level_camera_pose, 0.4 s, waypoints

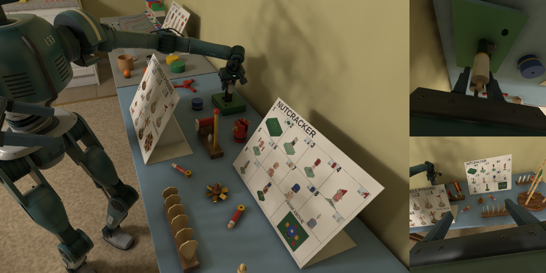R -320 319 441, 84 41 35, 41 -6 -91, 110. L 113 615 1172, -12 92 38, -95 0 -31, 32. Base. Camera 1474, 0 62 79, 100 0 0
R420580360584541535541494409110 L528654543488592538405500469032 B500500500

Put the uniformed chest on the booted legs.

L530641535487593535407501463032
